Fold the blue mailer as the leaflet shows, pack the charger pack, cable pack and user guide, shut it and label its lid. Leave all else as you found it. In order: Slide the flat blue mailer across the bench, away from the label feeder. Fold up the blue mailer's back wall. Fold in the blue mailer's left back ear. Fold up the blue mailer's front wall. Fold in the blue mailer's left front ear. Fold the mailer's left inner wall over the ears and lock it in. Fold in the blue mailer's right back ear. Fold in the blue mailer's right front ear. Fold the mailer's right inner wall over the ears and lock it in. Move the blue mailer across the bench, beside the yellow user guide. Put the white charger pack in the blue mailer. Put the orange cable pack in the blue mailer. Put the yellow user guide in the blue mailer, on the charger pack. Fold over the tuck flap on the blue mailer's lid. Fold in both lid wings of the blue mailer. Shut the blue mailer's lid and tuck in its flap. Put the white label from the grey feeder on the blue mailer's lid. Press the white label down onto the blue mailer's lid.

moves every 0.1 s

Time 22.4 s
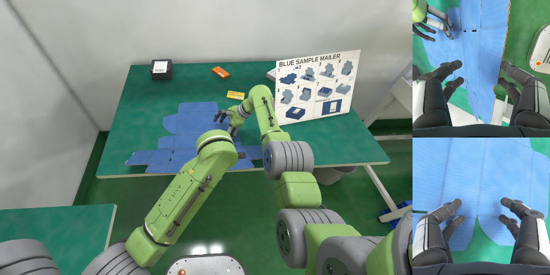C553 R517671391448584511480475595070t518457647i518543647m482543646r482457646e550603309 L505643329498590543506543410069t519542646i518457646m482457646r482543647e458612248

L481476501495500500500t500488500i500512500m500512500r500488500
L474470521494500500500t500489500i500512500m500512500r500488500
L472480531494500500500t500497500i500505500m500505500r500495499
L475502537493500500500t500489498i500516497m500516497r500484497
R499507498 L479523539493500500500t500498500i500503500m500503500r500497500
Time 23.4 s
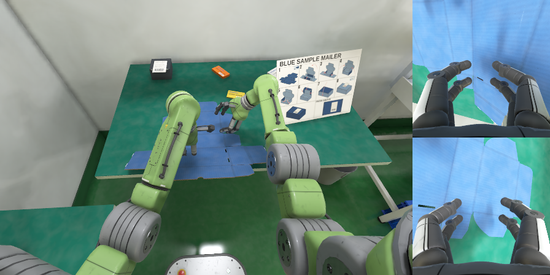C553 R518659389447584514477470592070t518457647i518543647m482543646r482454648e551600302 L484651353499598522506522403037t519527646i518474646m482474646r482526646e461612270

R517482496517484498500 L496526496500500500500
R519492497518482498500 L501525486
R519495498519482497500 L501525485
R519496498518483497500 L501526487500500500500
R519497498518483497500 L500526490
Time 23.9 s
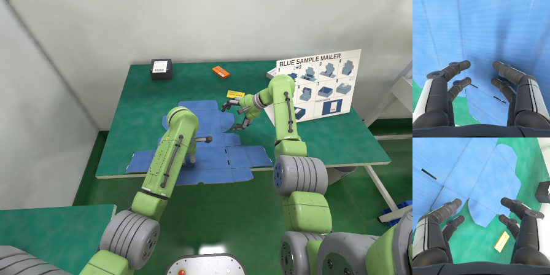C553 R528651389445580525449444566070t518457647i518543647m482543646r482457646e555604297 L483666352499598521506521402039t519528646i518473646m482473646r482528646e460618266

R519496498518483497500 L500527493
R519497497519483497500 L500525495
R519496497519483497500 L499516496
R519497497518483497500 L499506498
R519499498518483497500
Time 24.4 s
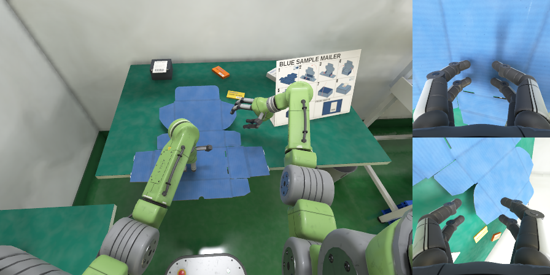C553 R538649389440573532432432527070t518457647i518543647m482543646r482457646e560610293 L483675350499598521506521402038t519526646i518473646m482473646r482527646e459621264

R517503499518483497500 Lt500502501
R511514499517485497500 Lt500503501r500502501
R505527498514487498500
R496541497508492499500 Lr500502501
R490544498
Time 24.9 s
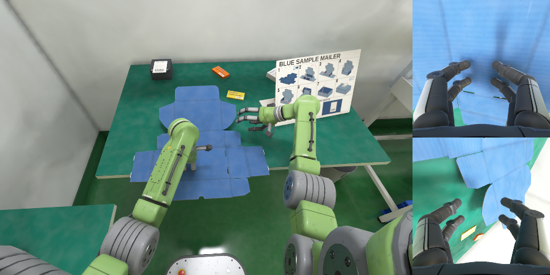C553 R543657389434567535427432493070t518457647i518543647m482543646r482457646e563616292 L483675350499598520506520402038t518526646i518473646m482473646r482527646e459621264

R490532498501500499500 Lt500504501r500503501
Lt500504502
Lr500503502
Lt500504502
hold
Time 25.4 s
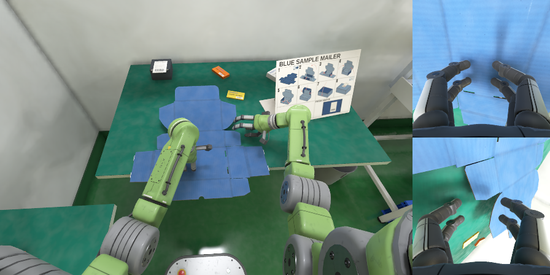C553 R540667388435567536427433491070t518457647i518543647m482543646r482457646e562619291 L483674350499598520506520402039t518527647i518473646m482473646r482527647e459621265

hold
Lr500503501
R499499500 Lt500505501
hold
R499499500
Lr500503501
hold
R499500500 L499505499
R499500503 L499505501 B497500500
R499499506 L499505505r500503500 B494500500
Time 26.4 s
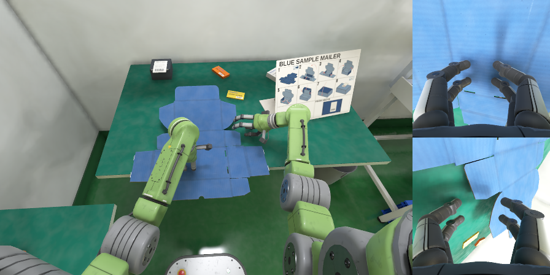C553 R540668389435567535427433491070t518457647i518543647m482543646r482457646e562619292 L483674351499598520506520402040t518528647i518473646m482473646r482529647e459621265

R499499509 L499505508 B490500500
R499498511 L499505509 B488500500
R499499512 L499505511 B486500500
R499499513 L498505512 B486500500
R499499514 L498504513t500505501r500502501 B485500500
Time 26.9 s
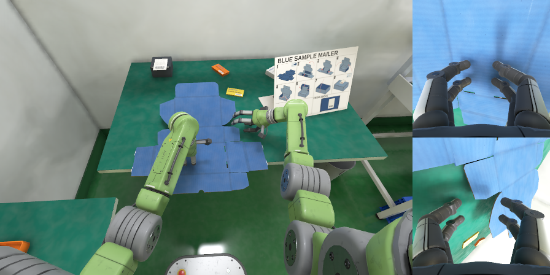C553 R540667395434567535427433491070t518457647i518543647m482543646r482457646e562616299 L482674357499598520506520402039t518528647i518473646m482473646r482529646e460620271

R499500514 L498505513 B485500500
R499499513 L498504512 B487500500
R499499510 L498505509 B489500500
R499499508 L499504507r500502501 B492500500
R499500505 L499505504 B494500500
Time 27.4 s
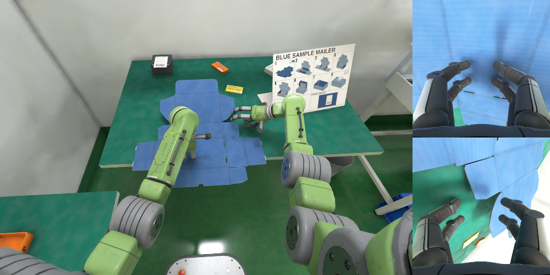C553 R539667401434567536427433491070t518457647i518543647m482543646r482457646e563612305 L482674363499598520506520402039t518528647i518473646m482473646r482528647e461618277

hold
hold
hold
R486500499 L499503500
R473500499 L499506500r500501501
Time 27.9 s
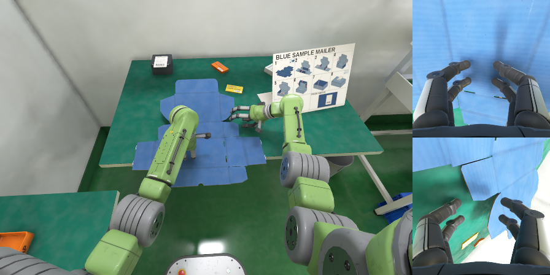C553 R538667401435567536427433491070t518457647i518543647m482543646r482457646e562612305 L482674364499598520506520402040t518529647i518473646m482473646r482529647e461618277

R465501499 L499509499
R465499500 L499512498
R466500498 L499513498
R466499497 Lt500503501r500499501
R466498497 Lt500499500i500504500m500504500r500496500
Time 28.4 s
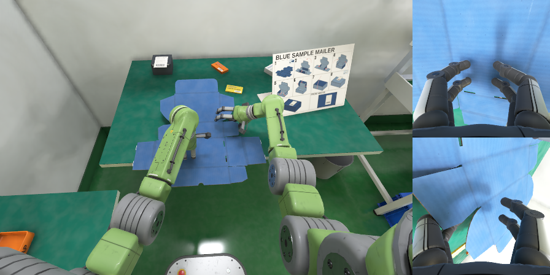C553 R519667401435567536426433491072t518455647i518543647m482543646r482457646e555615303 L482675365499598520506520402040t518528646i518473646m482473646r482529646e461618278

R467497495 Lt500494499i500509498m500509498r500491498
R477499492504495499500t500502500
R490499489510490496500t500502500 Li500505499m500505499r500494499
R497499487513487495500t500504500i500496500m500495500r500504500 L499510500t500503502i500493502m500493502r500505502
R499500485513486495500t500508499i500490499m500490499r500509499 Lr500507502
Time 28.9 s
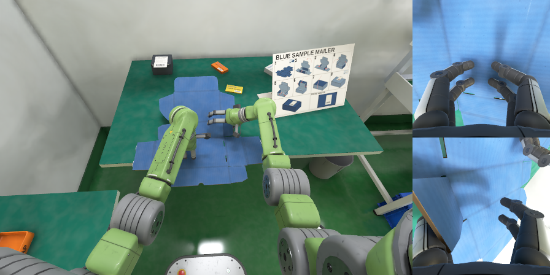C553 R512666396434566535425440472071t518455647i518542647m482541646r482458646e551619298 L482675364500598520506520402032t518525645i518477646m482477646r482522645e461618278

R499500485513486495500t500512499i500486498m500485499r500514499 Lt501504503
R499500486513487495500t500502500i500503500m500504500r500497500 Lt501504503r500507501
R500500486513487495500r500493501 Lt501504503r500507502
R501501486513486495500 Lt501504503r500507502
R502501486513486495500t501500500
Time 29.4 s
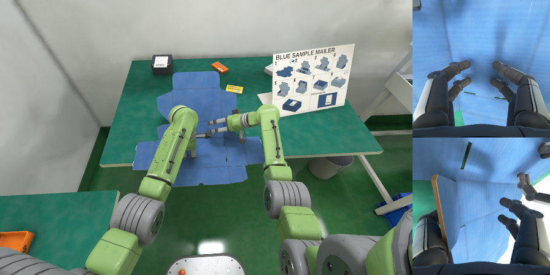C553 R512666390431564535430454445070t518456647i518541647m482541646r482459647e552624291 L482675365500598520506520402038t518527646i518473647m482473647r482526646e462618278

R503502487513487495500 Lr500506502
R504502488513487495500t501502500 Lr500506502
R505503488513487495500t500503500 Lt501504502r500507501
R505503488513487496500
R505503489513487496500t500503500
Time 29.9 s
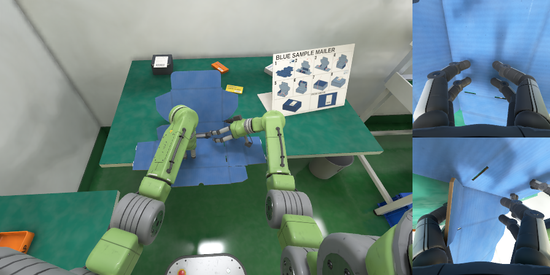C553 R515667383428561533445478419071t519456647i518543647m482543646r482455647e553627286 L482675365500598520506520402039t518527647i518473647m482473647r482527646e462618278

R506503489513486495500t500503500 Lr500507501
R506503489513486495500r500503500 Lt501505502
R506504488513487496500
R506506487512488497500r500504500
R505509489510489497500r500505500
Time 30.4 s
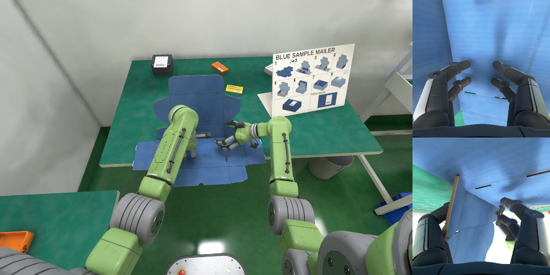C553 R518669377425559529465502406070t519457647i518543647m482543646r482454647e554630283 L482675365500598520506520402039t518528647i518473647m482473647r482528646e462618278

R503510492508492498500 Lr500507502
R501512495504496499500t499502500r500506500
R500514497r500507499
R500514498r500508499
R500516498r500508499
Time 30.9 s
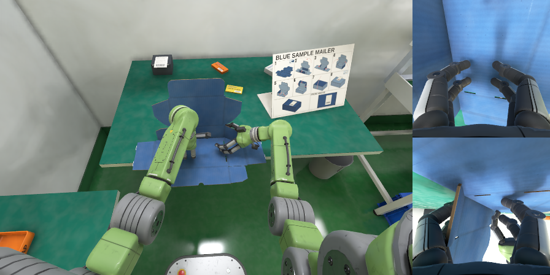C553 R518672376424558529470508405070t518457647i518544646m482543646r482455646e555631283 L482675365500598520506520402039t519527647i518473647m482473647r482527646e462618279

R500517497r500508500
Lt500506502
R500516497i500499502r500509500 Lt500507502
Rt501501499i500499502
R500515497 Lr500509502
R500511497i500498502r500509499 Lt500508502
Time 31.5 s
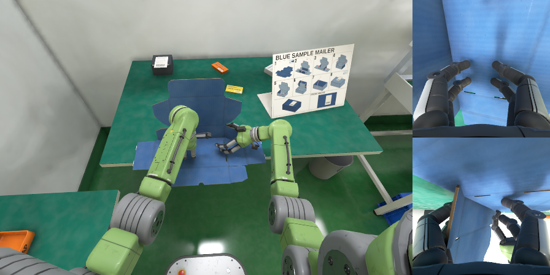C553 R518673377423558528470506405070t518458646i518544646m482543646r482456646e555631284 L482675365499598521506521402038t519527647i518473647m482473647r482527646e462618279

R500507497501499498500
R500502497t500501500
R500498497i500499502r500510500
R500498496
R499499495t500501501
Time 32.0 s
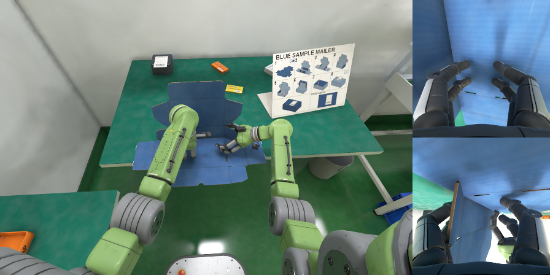C553 R518672375424559527471506405069t519457646i518542648m482543646r482456647e555631282 L482674365499598520506520402040t518529647i518473647m482473647r482529647e462618278

R499502496i500501499
R499505498
R499508498
R500511498i500502499
R500514498r500509499 Lr500506502
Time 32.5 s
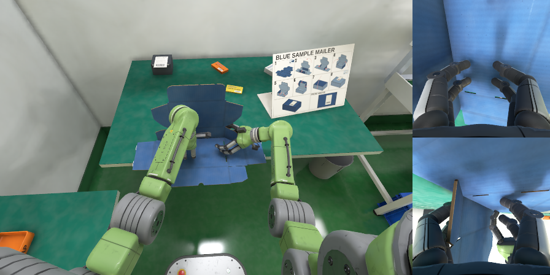C553 R518672375424558528470507405070t519456647i518542647m482543646r482457647e555632282 L482675365499598520506520402040t518528647i518473647m482473647r482529647e462618278

R500516497t499503499
R500516496
R500516496
Rt500502500
Lt500507501
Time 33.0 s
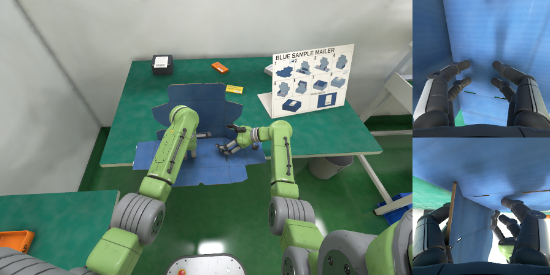C553 R519673376423557528470506405070t518457646i518543645m482543646r482458646e555631283 L482675365499598521506521402039t518527647i518473647m482473647r482528647e462618279

Ri500500502 L497510498498500500500
L486497499491502501500
Rr500507499 L474484499486506502500
Ri500500502 L473479501491514503500t500501501r500504501
Rr500506500 L479486499499521504500t500500499i500495500m500495500r500500499
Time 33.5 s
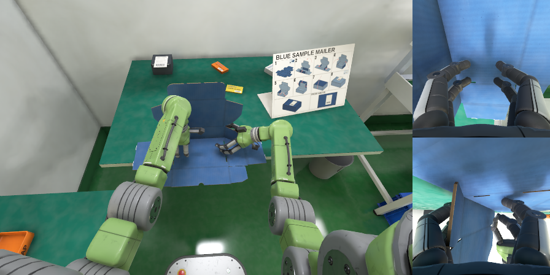C553 R519672376423558527470505405071t518458646i518545646m482543646r482459646e555631282 L475670364499600507497507400045t518534648i518472647m482472647r482534648e460613284

Ri500498502 L484494497505525505500
Ri500498502r500505500 L486498497507525505500i500495500m500495500
Ri500498503 L488500497508525505500r500500499
Rr500506500 L489501498508524505500
L489501498509524505500
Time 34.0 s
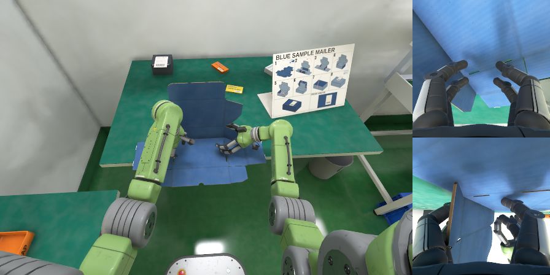C553 R519672376423558527470505405070t518457646i518544646m482543646r482458647e555631283 L467668363496598520454516413050t518533647i518467647m482467647r482533647e457619275

L489501498509524504500
Ri500498502r500506500 L488501498509525505500
Rt501501501 L488501498508525505500
L488501498508524505500
Rr500506500 L489501498508524504500
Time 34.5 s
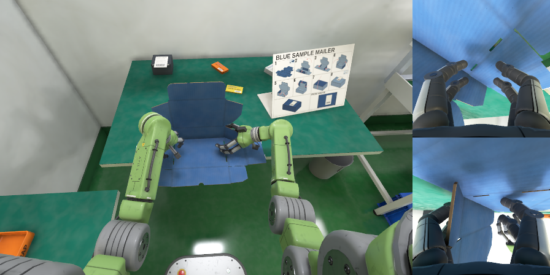C553 R519672376423558527470505405070t519457647i518543647m482543646r482457647e555631283 L461668362501593536421522443050t518533647i518467647m482467647r482533647e454626265

L488501498509525504500
Rt500501499 L488501498509525504500
Rr500506499 L488502498509525505500
Ri500498501 L489501499509525505500
L488502499508524505500
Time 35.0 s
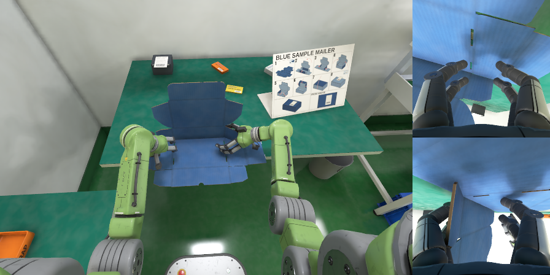C553 R519672376423558527470505405070t519457647i518543647m482543646r482457647e556631283 L456669361512587547403521486050t518533647i518467647m482467647r482533647e451630257

Rt499502500 L488501499508524504500
L488502499508525504500
L488501499509525504500
L488501499509525505500
L488501499509524505500
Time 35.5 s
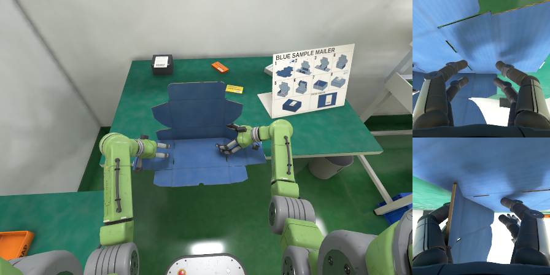C553 R519672376423558527470505405070t518457647i518543646m482543646r482457647e556631283 L450669360528581552406512531050t518533647i518467647m482467647r482533647e448633254

L488501499509524505500
L488501499509525505500
L488501501508525504500
L488501502508525504500
L488501505508524505500
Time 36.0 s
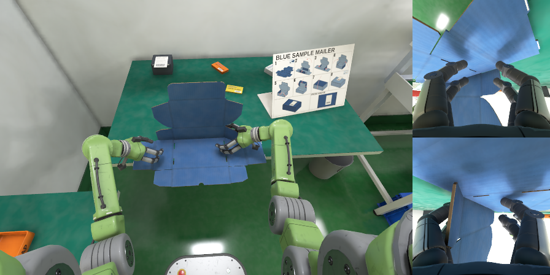C553 R519672376423558527470505405070t518457647i518543646m482543646r482457647e556631283 L444669360544576548428498569050t518533647i518467647m482467647r482533647e444633259

L488501510508523505500
L491501525506518503500
L497500538504512502500
Rt500503500 L520500536502506502500
L538500521
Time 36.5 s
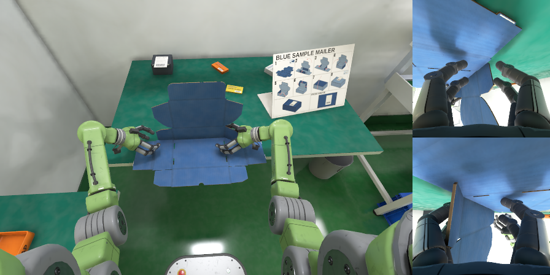C553 R519672376423558527470505405071t518457647i518543646m482543646r482457646e556631283 L441669371553574542450487586050t518534647i518467647m482467647r482533647e438629275

L534501496
Rr500506500 L519499477
Ri500497502 L518500475t500499500
Ri500497502 L528500485
Rt501502500 L536501497t500499500
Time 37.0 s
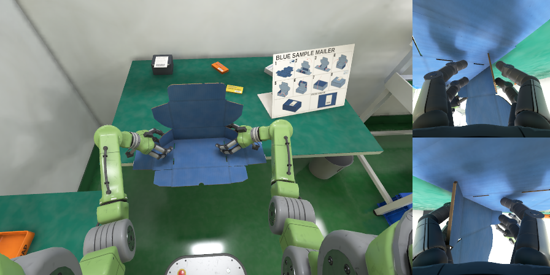C553 R519672376423558527470505405070t518457647i518543646m482543646r482458647e556631283 L457669366552575542450486585050t518534647i518467647m482467647r482536647e444632267

L538501502r500496500
Rr500505500 L539501506
L537501507r500495500
Rt500502500 L523500505
L506500501
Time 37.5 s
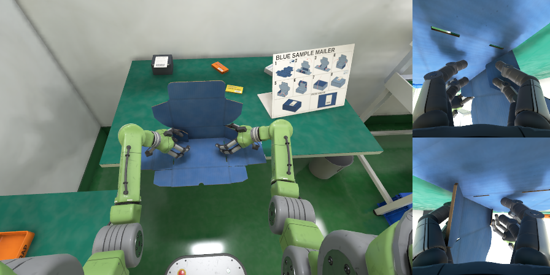C553 R519672376423558527470505405070t519457647i518543647m482543646r482456647e555631283 L473669368552575542450487586050t518533647i518467647m482467647r482531647e448633266

L481497491500499499500
Rt499502499r500507499 L464495482499496498500r500501500
L469495480496488495500r500502499
L484496485494481493500r500502500
Ri500497501 L496498489492477492500r500502500
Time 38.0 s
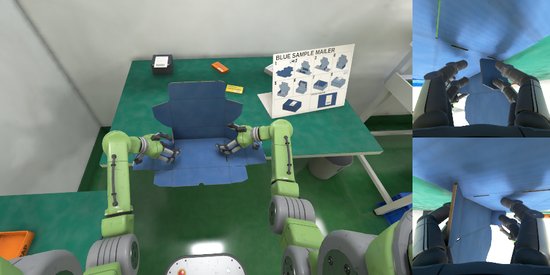C553 R519672376423558527470505405070t518457646i518543647m482543646r482456647e556631283 L463667362551573545440492580050t518533647i518467647m482467647r482531646e448634258

Rt500502500 L501499491492476491500t500502500i500498500m500498500r500504500
L503499492492475491500t500508500i500492500m500492500r500509500
Rt500502501 L504499492492475491500t500510500i500490500m500490500r500510500
Ri500497502 L504499493493476492500
Rr500507500 L505499493493476492500
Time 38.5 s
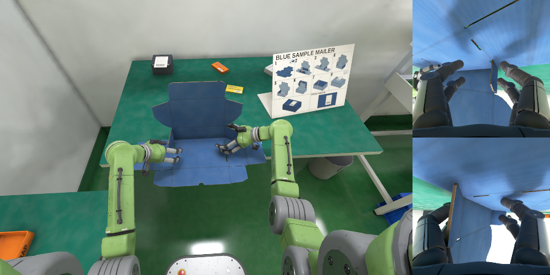C553 R519672376423558527470505405070t518457647i518543646m482543646r482456646e556631283 L463666357539573556411514543067t518542647i518459647m482459647r482541647e450634247

L505499494492476491500
Rr500508500 L505499494492476491500
L505500494492476491500
L505499494493476491500
L504499494493476491500
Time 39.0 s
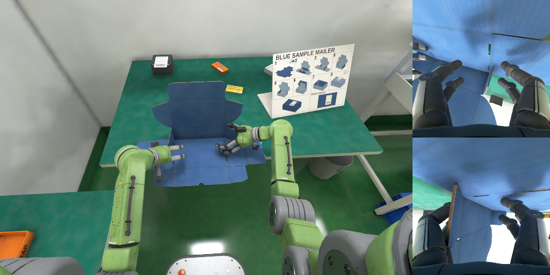C553 R519672376423558527470505405070t518457647i518543646m482543646r482457647e555631283 L465665353525576560405532500070t518543647i518457647m482457647r482542646e451633241

Rr500508499 L504499494493477492500
L503500496495485495500
Rt500503499
hold
hold
